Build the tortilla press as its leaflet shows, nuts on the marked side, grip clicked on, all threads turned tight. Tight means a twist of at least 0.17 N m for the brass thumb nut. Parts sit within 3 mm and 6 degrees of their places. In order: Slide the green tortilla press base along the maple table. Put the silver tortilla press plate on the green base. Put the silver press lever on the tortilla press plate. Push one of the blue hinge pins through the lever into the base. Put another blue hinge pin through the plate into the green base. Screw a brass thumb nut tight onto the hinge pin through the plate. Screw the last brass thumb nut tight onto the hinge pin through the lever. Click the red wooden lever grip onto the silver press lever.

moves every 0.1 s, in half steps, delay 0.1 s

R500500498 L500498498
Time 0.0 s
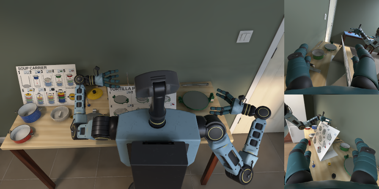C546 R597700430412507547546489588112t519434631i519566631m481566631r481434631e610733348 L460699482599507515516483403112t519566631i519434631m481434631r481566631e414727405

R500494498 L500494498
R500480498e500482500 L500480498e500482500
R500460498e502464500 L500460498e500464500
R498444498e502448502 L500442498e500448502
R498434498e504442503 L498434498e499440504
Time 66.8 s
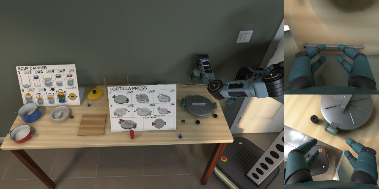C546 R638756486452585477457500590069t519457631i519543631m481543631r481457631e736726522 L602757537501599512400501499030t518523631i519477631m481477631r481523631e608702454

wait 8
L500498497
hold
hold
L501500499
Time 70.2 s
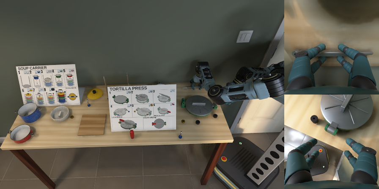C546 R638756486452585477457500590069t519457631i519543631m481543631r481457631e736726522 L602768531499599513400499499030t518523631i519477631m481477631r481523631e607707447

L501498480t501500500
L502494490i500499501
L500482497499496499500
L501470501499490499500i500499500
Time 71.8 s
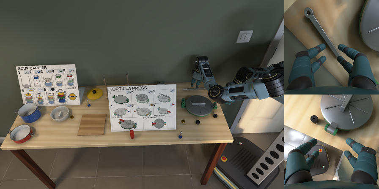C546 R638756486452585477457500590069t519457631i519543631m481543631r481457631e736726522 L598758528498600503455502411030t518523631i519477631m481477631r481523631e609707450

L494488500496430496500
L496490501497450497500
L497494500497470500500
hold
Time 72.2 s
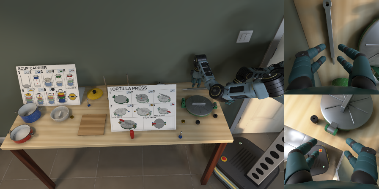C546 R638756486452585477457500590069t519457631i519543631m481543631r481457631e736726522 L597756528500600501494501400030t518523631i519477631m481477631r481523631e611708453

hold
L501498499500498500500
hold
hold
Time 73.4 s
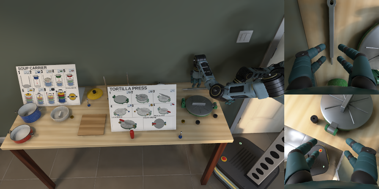C546 R638756486452585477457500590069t519457631i519543631m481543631r481457631e736726522 L596757528500600500501500400030t518523631i519477631m481477631r481523631e612708453

L497550500
L499552499501498501500
L500548500
L501536499
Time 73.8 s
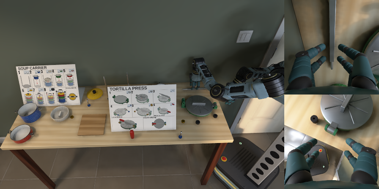C546 R638756486452585477457500590069t519457631i519543631m481543631r481457631e736726522 L595764528500600500502500400030t518523631i519477631m481477631r481523631e613709454

L501524499
hold
Li500499500
R500500500 L501508499
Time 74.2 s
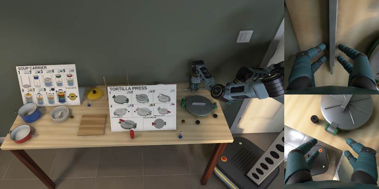C546 R638756486452585477457500590069t519457631i519543631m481543631r481457631e736726522 L595769528500600500502500400030t518523631i519477631m481477631r481523631e614709454

hold
Lt501500500
hold
hold
Lm500499500
hold
Li500499500
hold
hold
Lt500496500i500504500m500504500r500495500
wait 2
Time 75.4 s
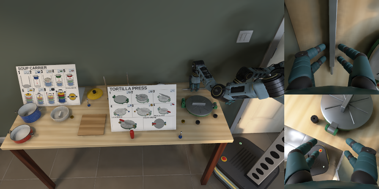C546 R638756486452585477457500590069t519457631i519543631m481543631r481457631e736726522 L595769528500600500502500400028t519522631i519478631m481478631r481523631e614709454

Lt500496500i500504500m500505500r500495500
Lt500496500i500504500m500505500
Lt500496500i500504500r500499500
Lt500496500i500504500m500505500
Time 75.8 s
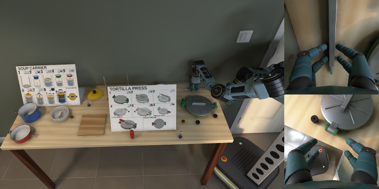C546 R638756486452585477457500590069t519457631i519543631m481543631r481457631e736726522 L595769528499600500503500400020t519517631i519482631m481483631r481522631e614709454

Lt500496500i500504500m500505500
Lt500496500i500504500r500499500
Lt500498500i500499500m500505500
Lt500495498i500507497m500508497r500491497
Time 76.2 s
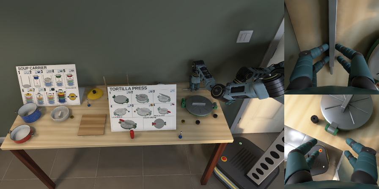C546 R638756486452585477457500590069t519457631i519543631m481543631r481457631e736726522 L595769528500600500502500400014t519515631i519485631m481487631r481522631e614709454

Lt500484493i500522489m500524488r500475490
Lt500475486i500535478m500536476r500463479
Lt500474485i500536475m500535474r500464477
Li500535476m500534475r500465478
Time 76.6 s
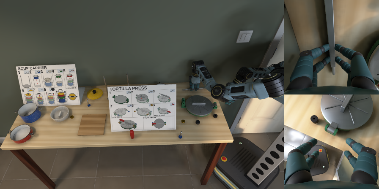C546 R638756486452585477457500590069t519457631i519543631m481543631r481457631e736726522 L595769528500600500502500400008t519512629i519489629m481491629r481515629e614709454

hold
L501502499t499476486
L501500499
L501490499
L501476499
L501460499
L501446499
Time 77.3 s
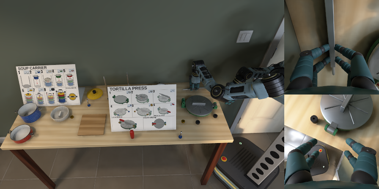C546 R638756486452585477457500590069t519457631i519543631m481543631r481457631e736726522 L595767529500600500502500400007t518512629i519489629m481491629r481515629e614710454

L503446497
L503454497
L503468497
hold
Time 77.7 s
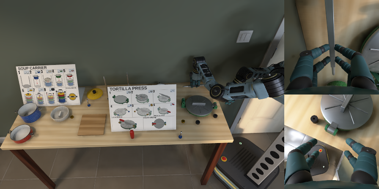C546 R638756486452585477457500590069t519457631i519543631m481543631r481457631e736726522 L595760528499600501502501400007t518512629i519489629m481491629r481515629e612708453

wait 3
L503498500
hold
L500492494
L499484484
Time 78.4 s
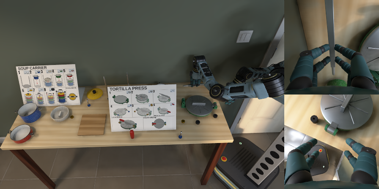C546 R638756486452585477457500590069t519457631i519543631m481543631r481457631e736726522 L595758528500600500502500400007t518512629i519489629m481491629r481515629e612708453

L495466463
L493446435e468504442
L489432403e459504415
L485424374e441488385
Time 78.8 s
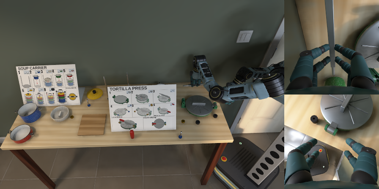C546 R638756486452585477457500590069t519457631i519543631m481543631r481457631e736726522 L595754524499600501503501400007t518512629i519489629m481491629r481515629e610709449

L480430351e429464358
L480446335e429440337
L480472327e446432326
L481498323
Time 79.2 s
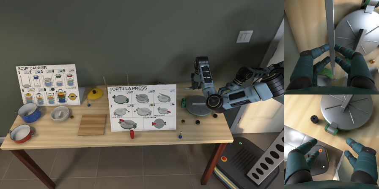C546 R638756486452585477457500590069t519457631i519543631m481543631r481457631e736726522 L591744503498600502503502400007t518512629i519489629m481491629r481515629e600705428

L484520331t500476487i500535475m500533476
L486536348
L488542379
L491538415e508444427
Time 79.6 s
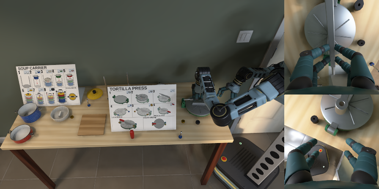C546 R638756486452585477457500590069t519457631i519543631m481543631r481457631e736726522 L588745477499600502503502400007t519512629i519489629m481491629r481515629e596694400

L495526447
L498514472
hold
hold
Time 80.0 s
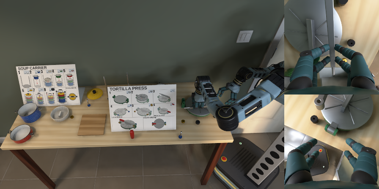C546 R638756486452585477457500590069t519457631i519543631m481543631r481457631e736727522 L587751466500600501503501400007t519512629i519489629m481491629r481515629e597686391

hold
hold
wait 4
B497500505
B490501518
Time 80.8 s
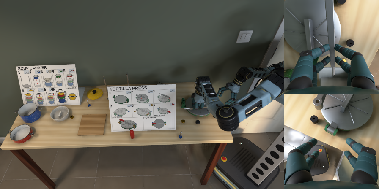C546 R638756486452585477457500590069t519457631i519543631m481543631r481457631e736727522 L587751465500600500503500400007t519512629i519489629m481491629r481515629e597685390

B480502536
B472502552
B467502561
B466502562
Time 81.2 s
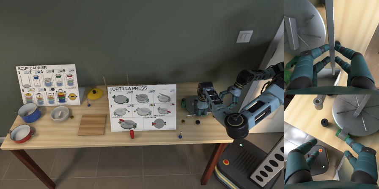C546 R638757474455585473449500586069t519457631i519543631m481543631r481457631e732727517 L589751448500600500512500401007t519512629i519489629m481491629r481515629e607685373

B470502555
R502500506500500500500 B478501541
Lm499533476r499466477 B489501522
B498505512
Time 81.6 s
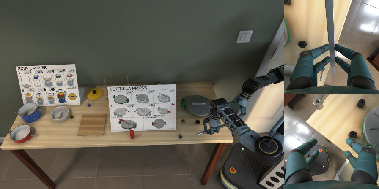C546 R642756450459585466436500577069t519457631i519543631m481543631r481457631e728727510 L597751418499600501527501404007t519512629i519489629m481491629r481515629e626686348

B505515520
R496502500 B508527537
B510538553
B511546563
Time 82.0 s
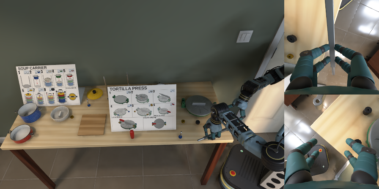C546 R637756443461584463431500573069t519457631i519543631m481543631r481457631e718727506 L594750407499600499533500406007t519512629i519489629m481491629r481515629e627686338

B512549567
B511547564
B510540556
Lt500477488i499535474m499533476r499466477 B507530542
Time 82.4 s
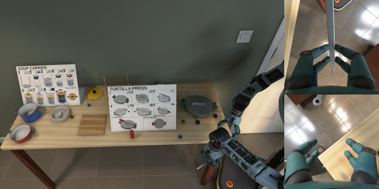C546 R619757412469585458419500559069t519457631i519543631m481543631r481457631e689727490 L584751369500600500550500413007t519512629i519489629m481491629r481515629e630685308

B504516524
hold
hold
hold
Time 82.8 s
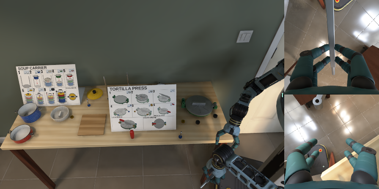C546 R615757398473585455415500552069t519457631i519543631m481543631r481457631e677727482 L583751352500600500557501418007t519512629i519489629m481491629r481515629e634685296

hold
hold
L501500496
hold
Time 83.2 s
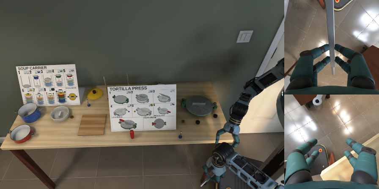C546 R615757399472585455415500552069t519457631i519543631m481543631r481457631e677727482 L583751353500600500557500418007t519512629i519489629m481491629r481515629e634685296

hold
hold
hold
hold
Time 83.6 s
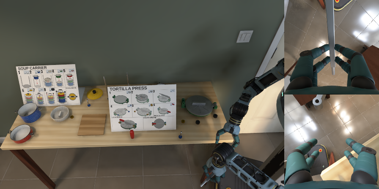C546 R615756399472585455415500552069t519457631i519543631m481543631r481457631e677727482 L584751353500600500557500418007t519512629i519489629m481491629r481515629e634685296

Rt500513500i500488500m500488500r500512500 L502484502502496500500
L503464506504492497500
Rt500513500i500488500m500488500r500512500 L504430513509482496500
Rt500505500i500490500 L504396522513472494500
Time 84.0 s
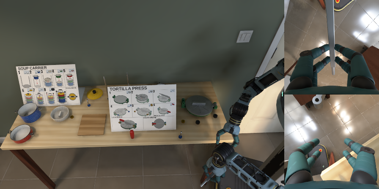C546 R615757399472585455415500552054t519466631i519536631m481536631r481464631e677727482 L584749353500600501558501419007t519512629i519489629m481491629r481515629e634684296

Rt500504500i500495500m500495500r500505500 L507366537517464491500
R503496504t500503500i500495500m500495500r500505500 L507346554520458488500
R504486509498504500500t500506499i500492498m500490498r500510498 L511340573522454484500
R505472519498508498500t500501500i500498500m500497500r500503500 L514342589523452482500e439524547
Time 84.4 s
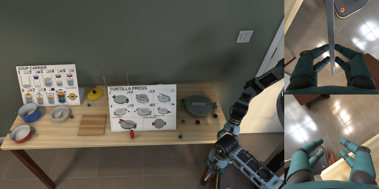C546 R615756399472585455415500552039t519473631i519528631m481529631r481471631e677727482 L584731358503600509571504430007t519512629i519489629m481491629r481515629e632680295

R509442541495518497500t500506499i500490498m500490498r500510498 L515350609523452480500e421512561
R513416563493526495500t500499501i500502501m500502501r500498501 L518362623521452480500i499535474m499533477r499465477e413486568
R513388587489534494500 L518376639521452478500e407484583
R513372607488540492500t500497501 L521392651520452476500e410476589
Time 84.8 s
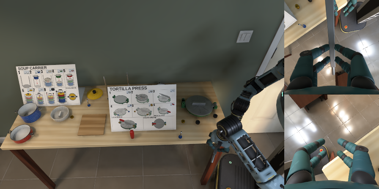C546 R616749404470584455419502558028t519477630i519521630m481521630r481479630e679726485 L586708373508597523588504452007t519512629i519489629m481491629r481515629e622683303

R509366622486542490500 L523414663520452474500e416486600
R503366631486542490500 L524434670519452472500e424492611
R498372640484542493500 L525460676521452470500e437504615
R494380647484542493500 L524484681521452468500
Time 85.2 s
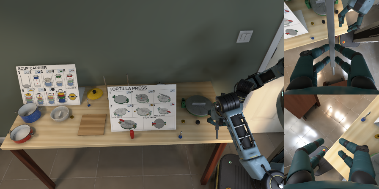C546 R617729421464582456434511574035t519474631i519525631m481525631r481475631e681724493 L588693398513593535597495476007t519512629i519489629m481491630r481515629e608680318

R487390655484544493500e504458570 L526512680520452466500
R481400660482546491500e509444586 L525536678520452466500
R472414663480550491500e520438590 L524564670518454464500e495560600
R462430667474554490500e529452572 L522586659518454462500
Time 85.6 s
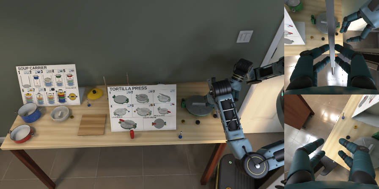C546 R614711445458580458453521586035t519474631i519526631m481526631r481474631e682719503 L592693426519586547598479500007t519512629i519489629m481491630r481515629e601683336

R450462663470560489500 L521610644517456460500
R439498651466566490500 L519628629517458460500
R432548622462570491500 L517646607517460460500
R430590589460570491500 L513658587515460459500
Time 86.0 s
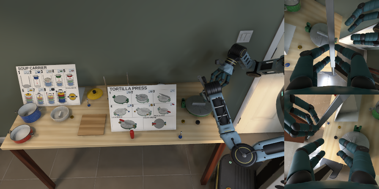C546 R607704470450576459482537591035t519474631i519526631m481526631r481474631e687713512 L594708450524577559588457520007t519512629i519489629m481491630r481515629e603695350

R439618547462564492500 L511658565513464461500
R449624513466556494500 L510646545512468465500
R466604492475542496500 L507616527510476474500
R479576483483528497500 L504582513507482483500
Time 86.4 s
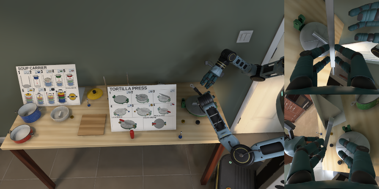C546 R596719481440571463515556582035t519474631i519526631m481526631r481474631e694720506 L596732463528567569572438532007t519512629i519489629m481491630r481515629e611708355

R491546485491516497500 L503548504
R496524489496508499500 L502524502503494495500
Li499535473m499533477r499465476
hold
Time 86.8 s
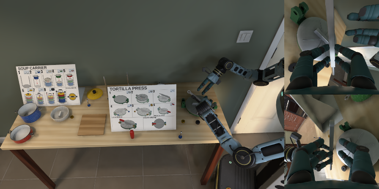C546 R593728479437569465526561575035t519474631i519526631m481526631r481474631e697724501 L596742465528563573564431535007t519512629i519489629m481491630r481515629e615712355

hold
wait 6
R501498496 L501500496
hold
hold
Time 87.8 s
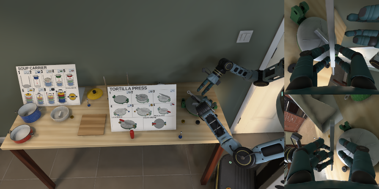C546 R593729479437569465526562574035t519474631i519526631m481526631r481474631e697724501 L596743465527562573563431535007t519512629i519489629m481491630r481515629e615713355

L502498498
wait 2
R499502496
R495506495502502500500
R490512492502504500500
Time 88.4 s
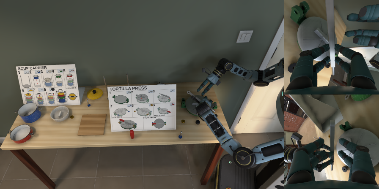C546 R593729479437569465526562574035t519474631i519526631m481526631r481474631e697724501 L596743465527562573563431535007t519512629i519489629m481491630r481515629e615713355

R484518489502504500500
R479526485502504500500
R475530484502504500500
R475530484502504500500
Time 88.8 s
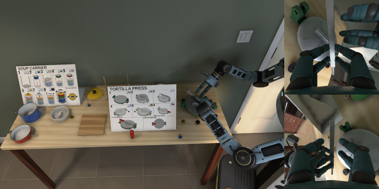C546 R590732477436570467528561574035t519474631i519526631m481526631r481474631e695725499 L596743465527562573563431535007t519512629i519489629m481491630r481515629e615713355

R477528486502504500500
R482522489
R488514490 Lt500478489i499535474m499533477r499465476
R493508495
